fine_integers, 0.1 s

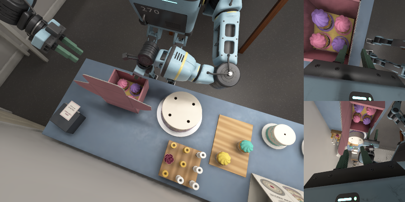R 500 -200 357, 5 71 -70, -92 -24 -31, 36. L 380 -28 125, -1 -33 -94, -100 3 0, 42. Base. Camera 732 191 819, -31 -13 -94, -33 94 -2
49978,-19984,35742,-19903,13574,5036,3574,38037,-2793,12517,20089,-20647,3392,4235,0,0,0

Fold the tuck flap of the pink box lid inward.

51149,-19137,36480,-18355,14718,5878,3574,37735,-2791,11217,20099,-20635,3418,4235,11,-5,0
